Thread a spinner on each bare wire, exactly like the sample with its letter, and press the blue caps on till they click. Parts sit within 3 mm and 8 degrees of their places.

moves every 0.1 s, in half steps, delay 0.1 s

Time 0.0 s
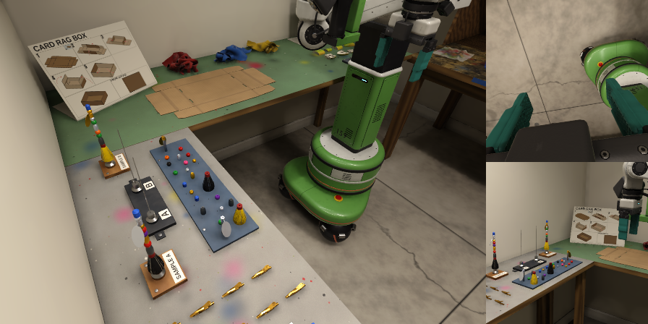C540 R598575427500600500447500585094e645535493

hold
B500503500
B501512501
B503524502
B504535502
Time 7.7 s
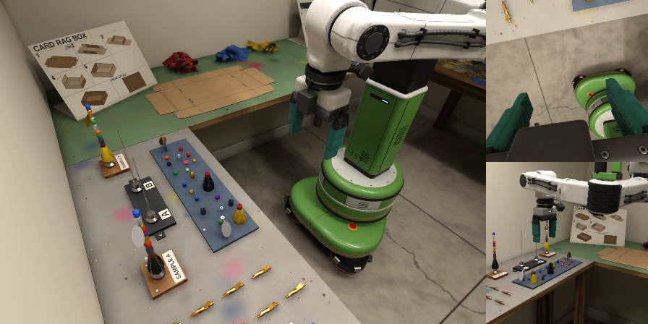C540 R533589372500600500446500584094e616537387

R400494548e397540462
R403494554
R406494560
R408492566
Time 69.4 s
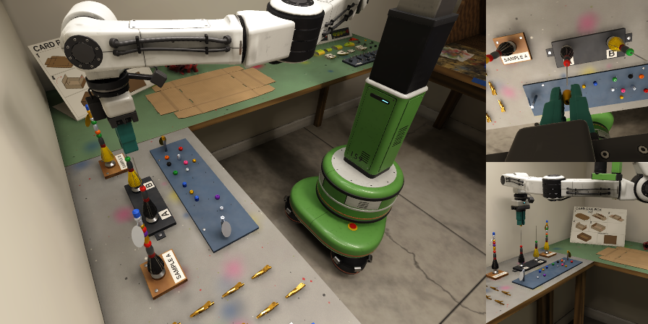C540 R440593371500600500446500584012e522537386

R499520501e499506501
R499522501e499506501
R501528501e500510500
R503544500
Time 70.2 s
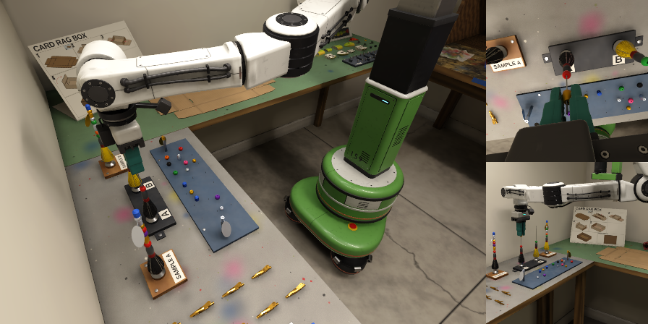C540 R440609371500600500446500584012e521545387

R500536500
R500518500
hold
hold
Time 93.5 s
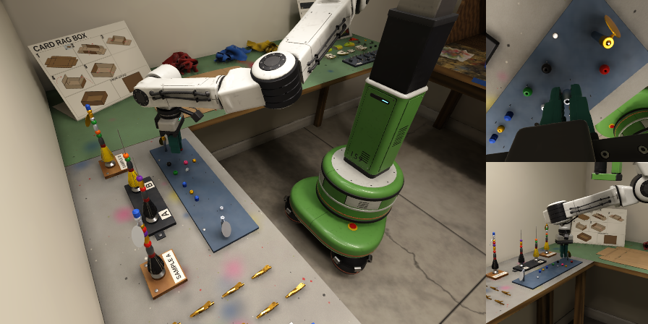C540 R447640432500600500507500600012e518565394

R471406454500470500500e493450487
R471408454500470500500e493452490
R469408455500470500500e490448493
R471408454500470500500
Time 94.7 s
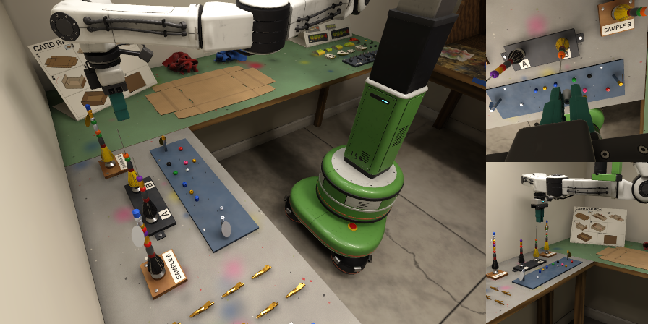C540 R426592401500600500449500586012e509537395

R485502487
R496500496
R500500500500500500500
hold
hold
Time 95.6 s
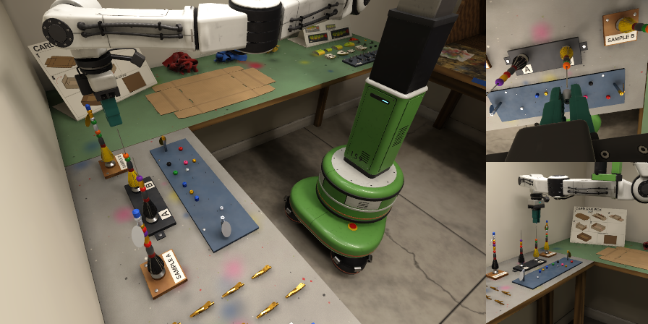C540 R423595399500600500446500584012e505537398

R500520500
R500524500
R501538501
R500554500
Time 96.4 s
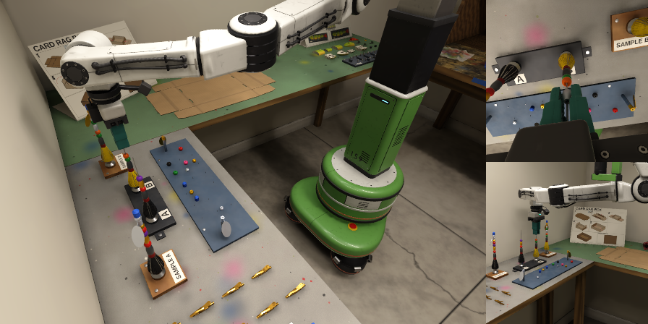C540 R423613399500600500446500584012e505547399

R501516501
R501506501
hold
hold
R500498500500500500513
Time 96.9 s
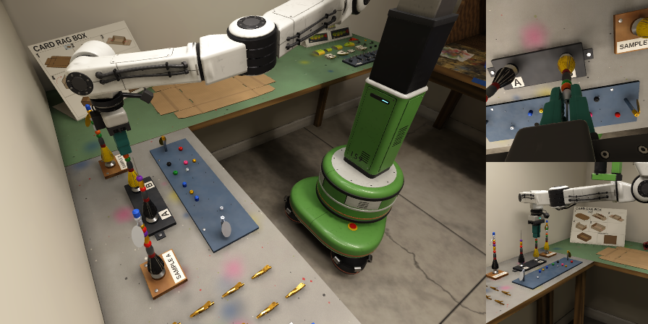C540 R423616399500600500446500584012e505549400

hold
hold
hold
hold
hold
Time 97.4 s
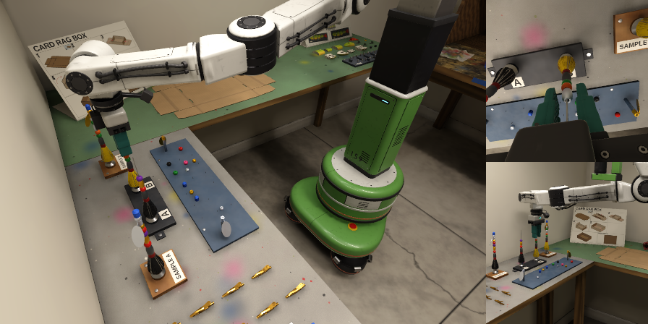C540 R423616399500600500446500584025e505549400

R506500503
R517498509
R536496521
R557496538
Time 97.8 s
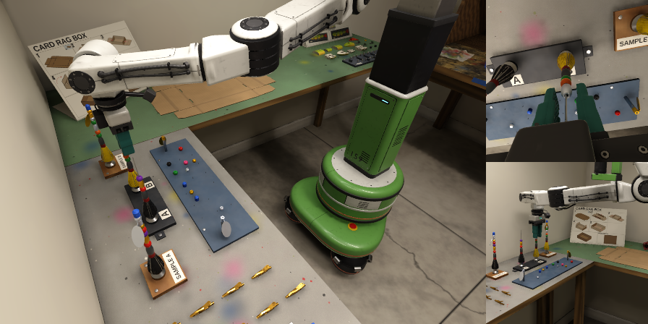C540 R425616400500600500446500584025e506549399

R569504554e554508458
R567516569e545512469
R555530583e527520486
R539542589e510530502
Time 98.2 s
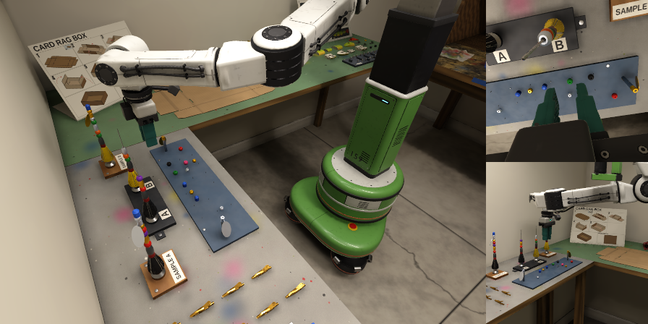C540 R438618412500600500446500584025e517551391

R526550593e494534514
R522554594e486536521
R520556590e482536525
R519556583e483536526
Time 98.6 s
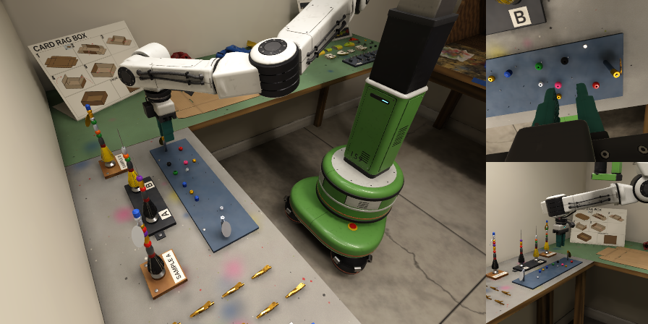C540 R444629431500600500446500584025e516558393

R515560573e485538528
R513564559e489540526
R508558539e493536522
R505544520e497524514
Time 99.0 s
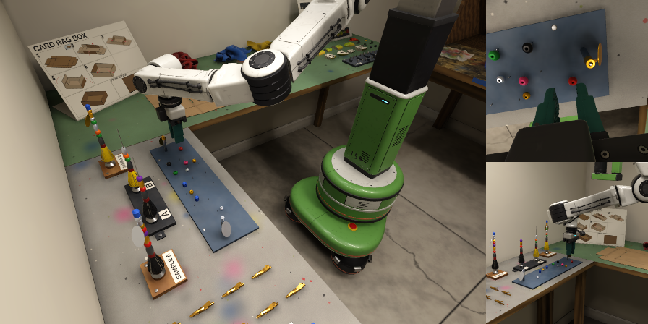C540 R447642445500600500446500584025e513565399

R503526506e498512507
R500510500
R500502500
hold
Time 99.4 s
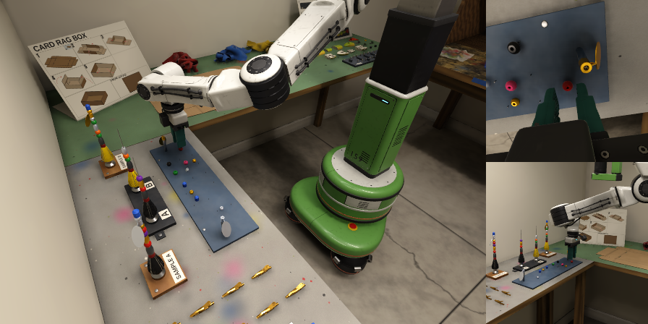C540 R447646447500600500446500584025e513569401

hold
R500512500
R500526500
R500532500
R500528500
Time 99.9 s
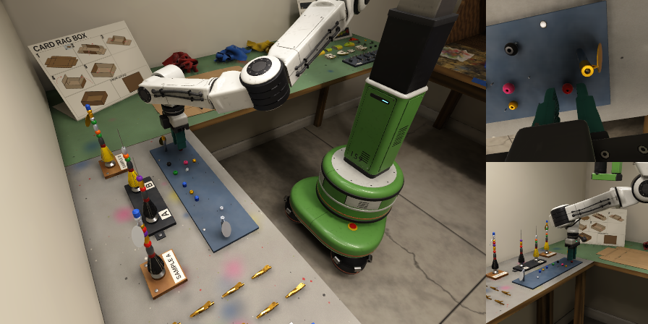C540 R447649447500600500446500584025e513570401

R500516500
hold
hold
R500500500500500500475
hold
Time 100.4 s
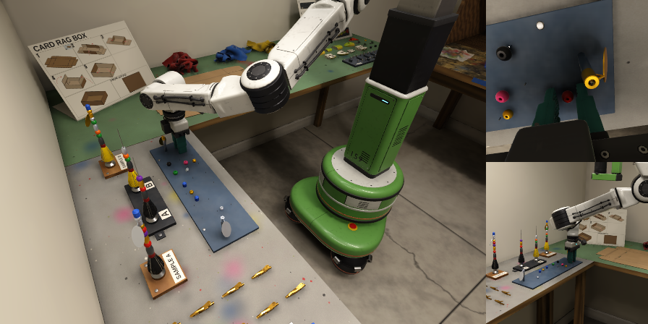C540 R447653447500600500446500584025e513572402

hold
hold
hold
hold
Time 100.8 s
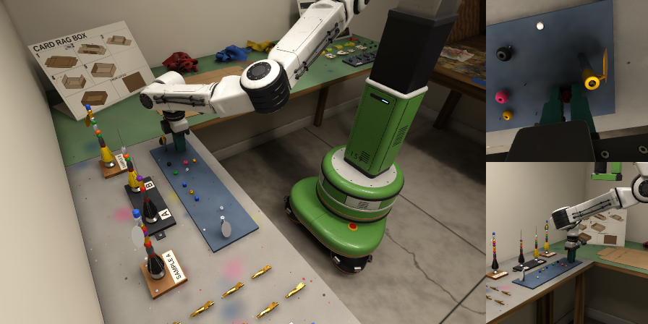C540 R447653447500600500446500584013e513573402

R501494501
R501482501
R499462496
R499440487e501464480
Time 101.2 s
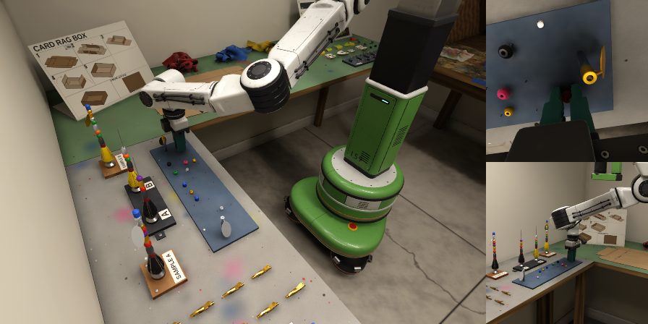C540 R447651447500600500446500584013e513572402

R500428467e508456471
R499426443e520454463
R497428423
R498430415
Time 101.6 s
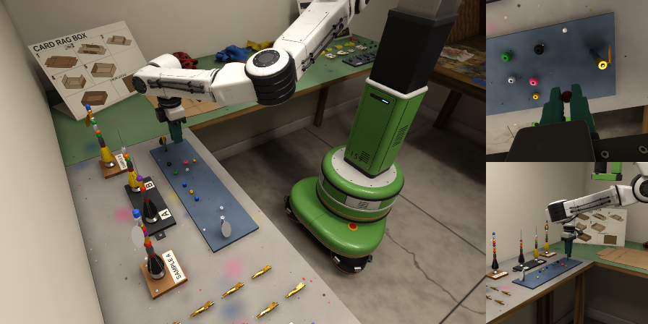C540 R447636438500600500446500584013e515564396

R499432414
R499434414
R498432415e524454473
R496432416
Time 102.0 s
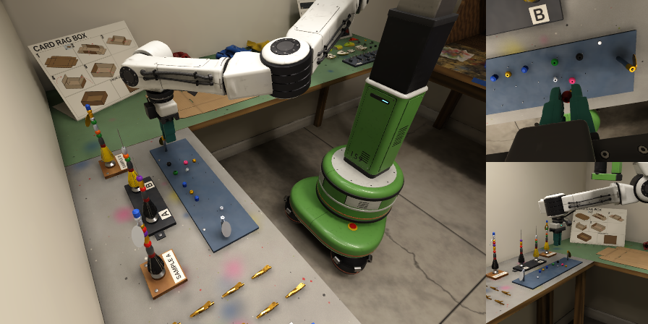C540 R447622420500600500446500584013e522556389

R498432415
R499432414
R498432415
R498434415
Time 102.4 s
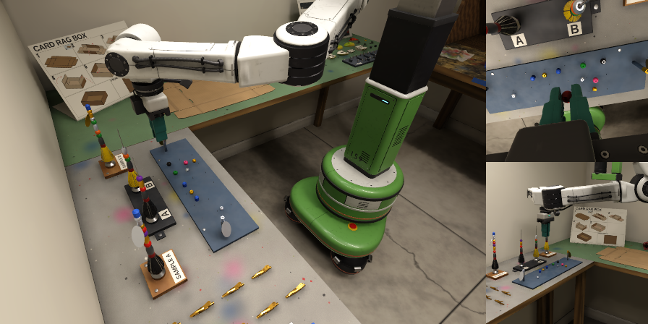C540 R446608402500600500446500584013e526547385

R495438415e509460492
R491446413e500462497
R485460416e490470504
R478474420e475482512
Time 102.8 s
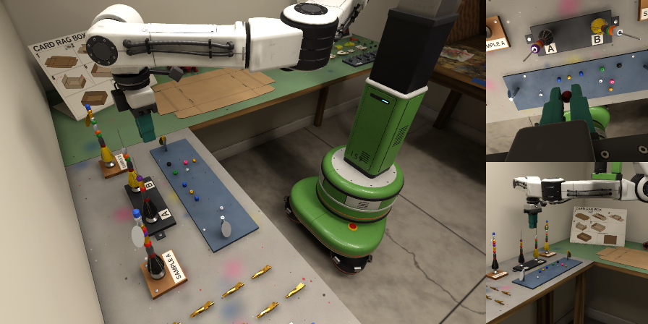C540 R445596384500600500446500584013e528540383

R477488434e470488514
R481496453
R488500473
hold
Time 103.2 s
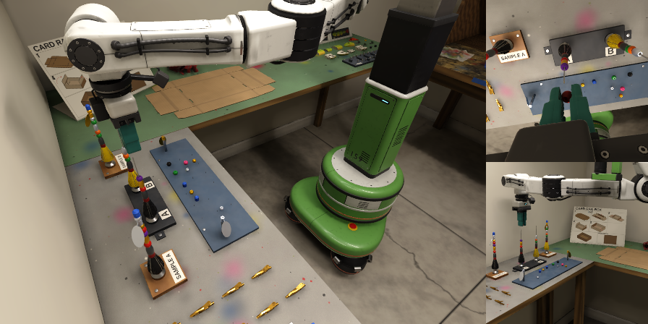C540 R441594372500600500446500584013e522537386

R499500499
hold
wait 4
R500500503
hold
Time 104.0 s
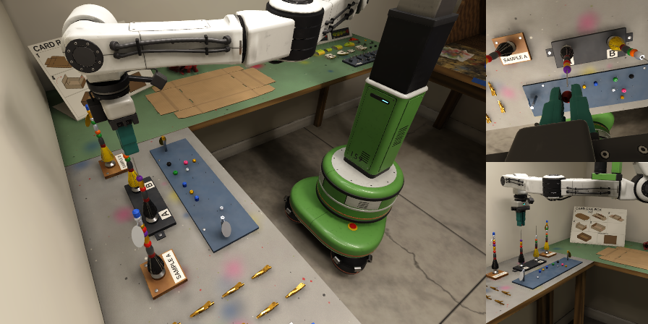C540 R441594371500600500446500584013e522537386

hold
hold
R501510499
R501518499
R500522500
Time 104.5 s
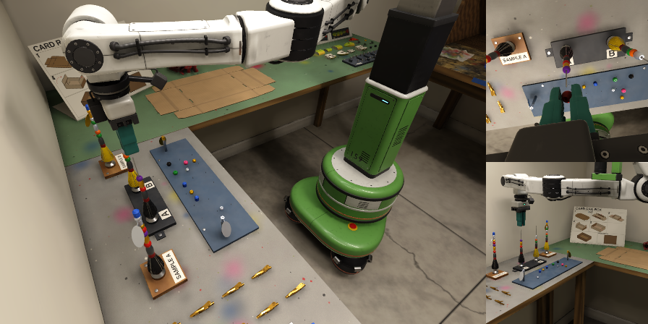C540 R440594371500600500446500584013e522537386

R500520500
R500522500
R500528500
R500554500
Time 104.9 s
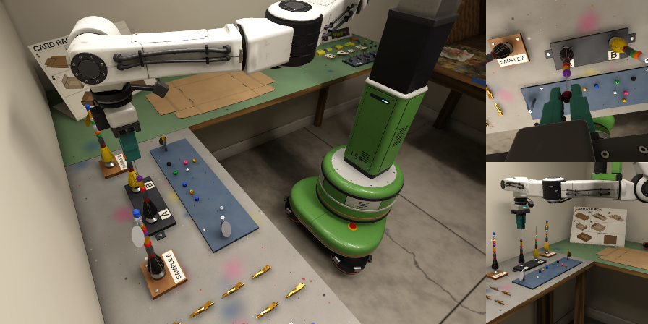C540 R440598371500600500446500584013e522539386

R501580499
R503588500
R501542501
R501516501
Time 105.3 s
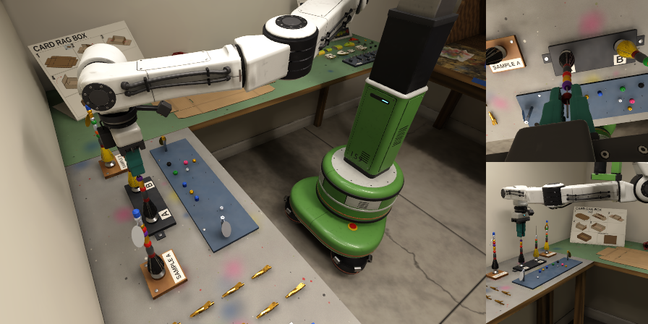C540 R440610371500600500446500584013e521546387

hold
hold
hold
R501498501500500500512
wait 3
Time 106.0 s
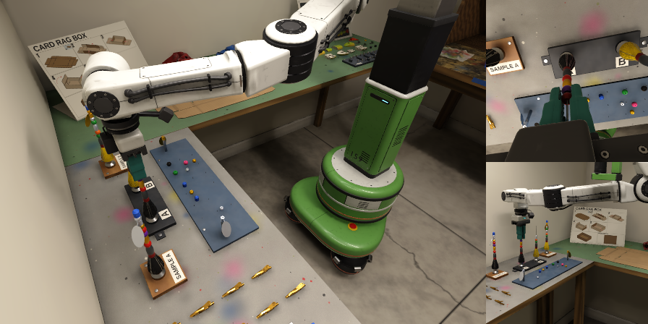C540 R440612371500600500446500584013e521547387

hold
hold
R506498503
R515496508e519492488
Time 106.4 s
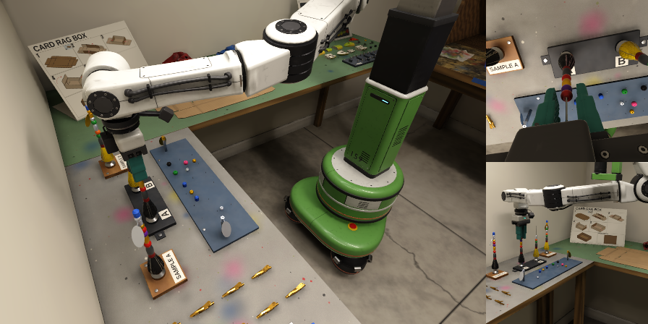C540 R441612372500600500446500584025e521547387

R533496521
R555496536500504500500
R561508555500512500500
R552522571501518499500
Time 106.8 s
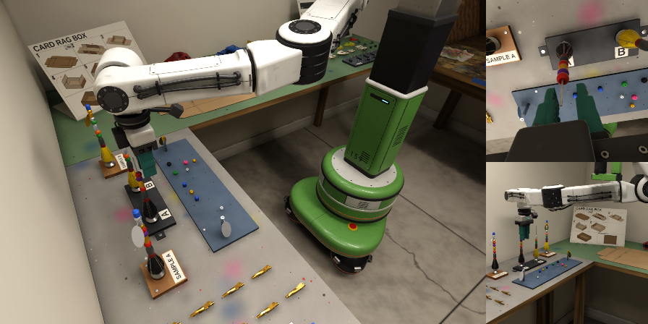C540 R447612376500600499447500585025e529547383

R531540583501520499500e523524495
R505554585501520499500e494526508
R487560586500522500500e475532517
R480564587500522500500e467534523
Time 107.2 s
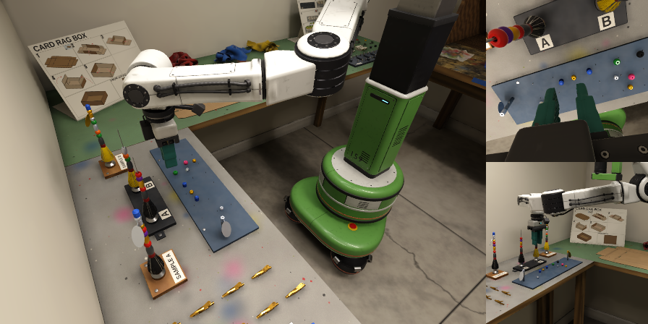C540 R454619392500600500459500591025e535551381

R483564581500522500500
R484564577501520499500
R486566565500518500500
R488568549501518501500
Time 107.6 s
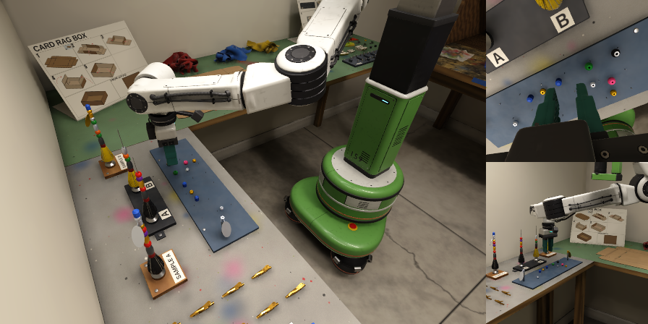C540 R450633409500600500474500596025e528559387

R492560532501514501500
R496544517500510500500e487518515
R500526506
R500510500
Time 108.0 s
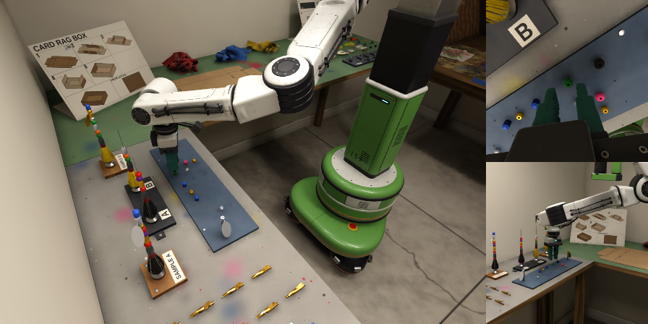C540 R448645416500600500484500599025e524566391

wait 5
R500498500
hold
hold
hold
R500512500
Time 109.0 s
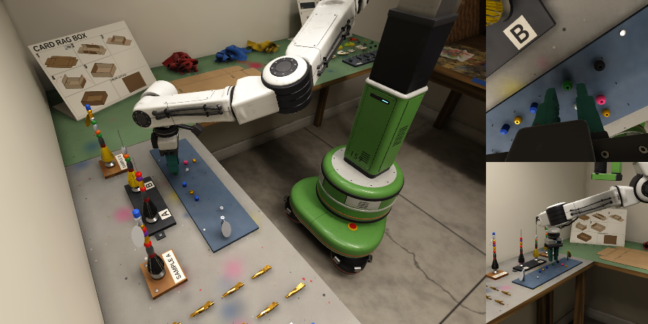C540 R448646416500600500484500599025e524566392

R500526500500502500500
R501534501
R500530500
R500518500
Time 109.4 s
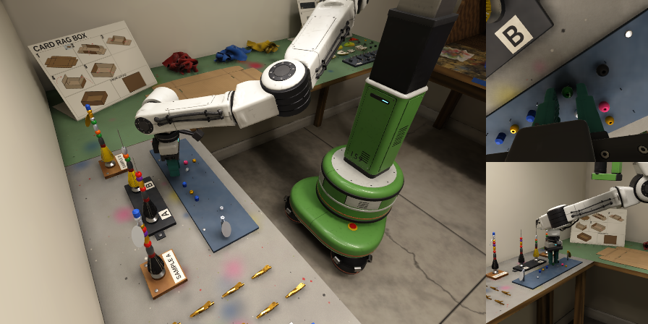C540 R448652416500600500485500599025e523569393

hold
hold
R500498500500500500475
hold
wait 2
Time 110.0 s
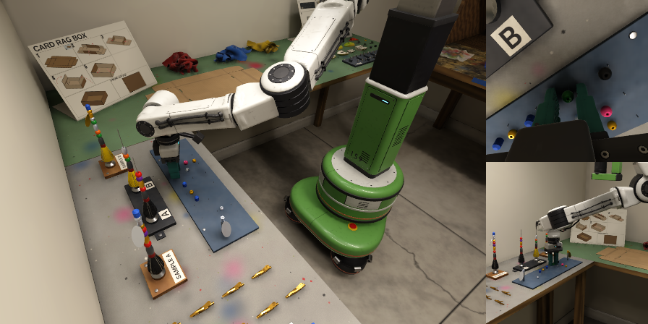C540 R448653416500600500485500599025e523570393

hold
hold
R500498500
R500486500
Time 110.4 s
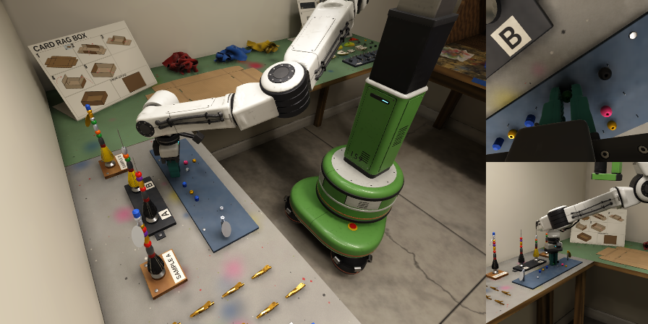C540 R448653416500600500485500599014e523570393

R500470500500498500500
R497446497500492500500e505470485
R493422495500486500500e502458482
R483402488500484500500e494448484
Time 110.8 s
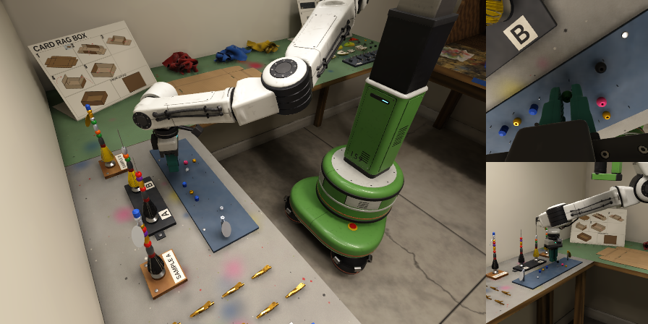C540 R447645416500600500482500598014e524567392

R475396482500482500500e485446489
R470392479500480500500e480444494
R470392479500480500500e482442495
R470392479500480500500e482440498
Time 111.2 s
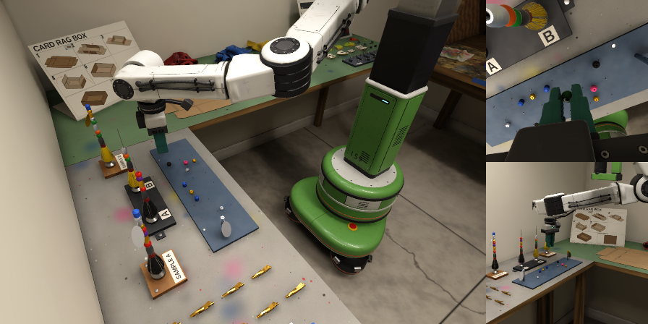C540 R442623412500600500468500595014e521556389

R468394477500480500500
R463398474500482500500
R457408471500482500500
R448432464500482500500
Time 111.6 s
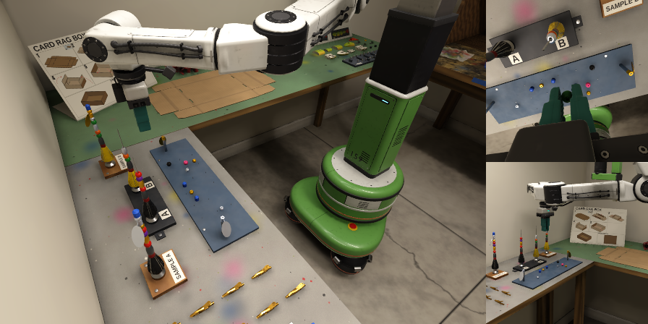C540 R435602407500600500456500590014e517544390

R441454459500484500500
R449478465500488500500
R466494477499494501500
R483502488
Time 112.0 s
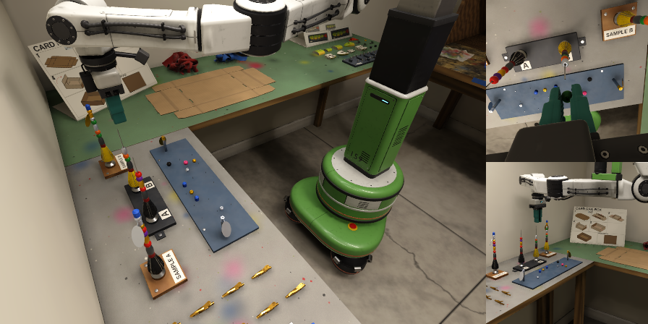C540 R424593400500600501447499585014e507538396

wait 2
R500500500
hold
R500504500
R500514500500498500500
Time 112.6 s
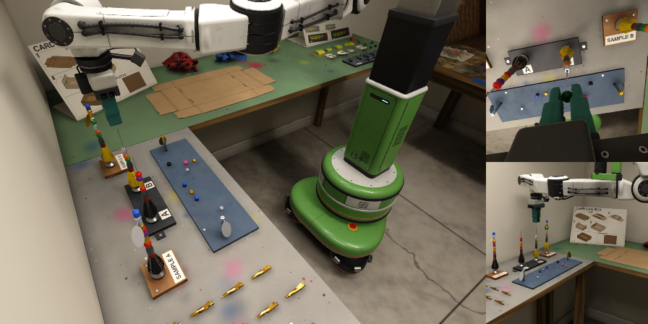C540 R423594399500600500447500584014e506538398

R500522500e500502500
R500522500e500502500
R500520500e499510501
R500524500
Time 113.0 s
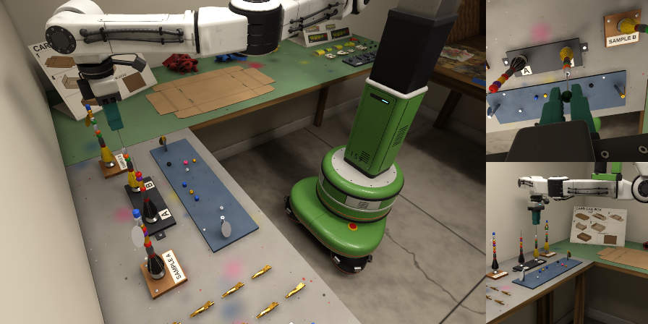C540 R423597398500600500446500584014e506538398

R500536503
R501554501
R500558500
R500546500
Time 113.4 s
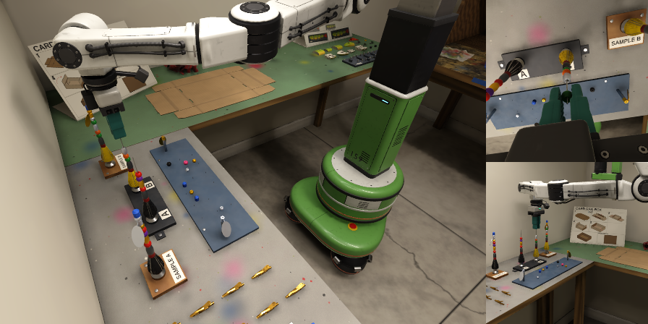C540 R423605399500600500446500584014e506543398

R500526500
R501512499
hold
hold
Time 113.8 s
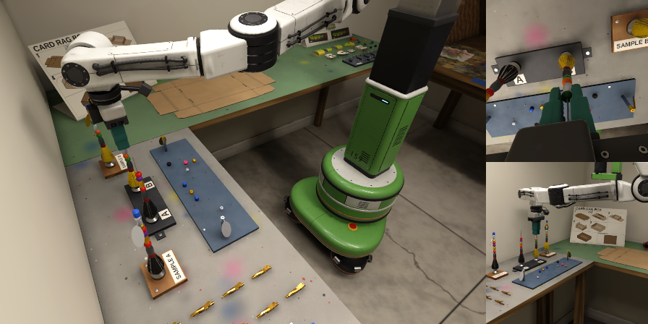C540 R423612398500600500446500584014e505547399

hold
R500498500500500500511
hold
hold
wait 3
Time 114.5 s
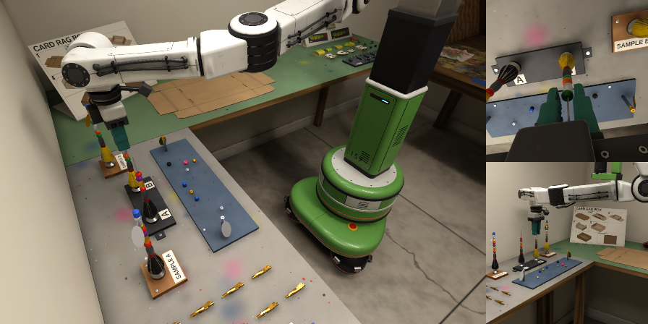C540 R423612398500600500446500584023e505547399

R507498505
R518498513
R539498524e534498469
R564500537e556500454
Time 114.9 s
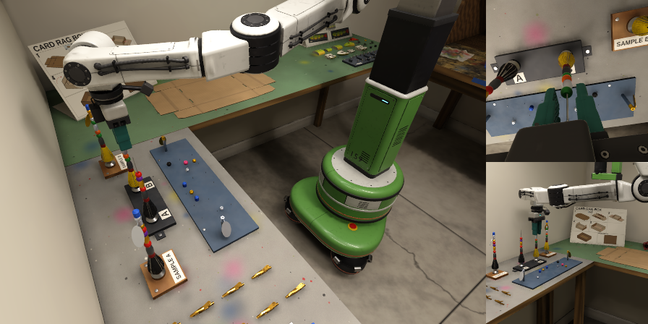C540 R424612400500600500446500584025e507547398

R585512533
R594534519
R592556497
R584570476e578538466
